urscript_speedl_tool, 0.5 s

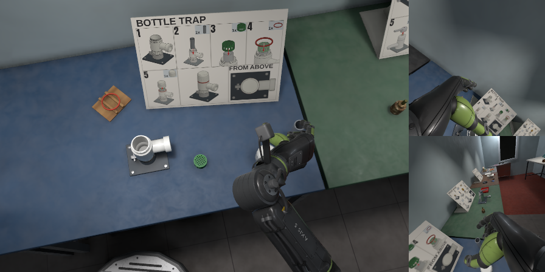R 171 775 297, -8 65 75, 100 2 9, 46, tips 15 5 125, 15 89 126, 6 44 75, -10 40 66, -22 39 59. L -427 672 244, 86 18 47, 50 -24 -83, 96, tips 15 12 123, 21 -106 124, 4 -106 125, -13 -107 122, -28 -104 102. Base. Camera 1096, -1 94 33, 100 1 0

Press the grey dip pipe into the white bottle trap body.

speedl(in_tool([-0.117, 0.161, 0.129, -0.03, -0.04, 0.02]), a=5) # right
rq_move(133) # right
set_thumb([0.000, 0.000, 0.000]) # right
set_index([0.000, 0.000, 0.000]) # right
set_middle([0.000, 0.000, 0.000]) # right
set_ring([0.000, 0.000, 0.000]) # right
set_little([0.000, 0.000, 0.000]) # right
speedl(in_tool([0.000, 0.000, 0.001, 0.00, 0.00, 0.00]), a=5) # left
rq_move(0) # left
set_thumb([0.000, 0.000, 0.000]) # left
set_index([0.000, 0.000, 0.000]) # left
set_middle([0.000, 0.000, 0.000]) # left
set_ring([0.000, 0.000, 0.000]) # left
set_little([0.000, 0.000, 0.000]) # left
set_base([0.000, 0.000, 0.000])
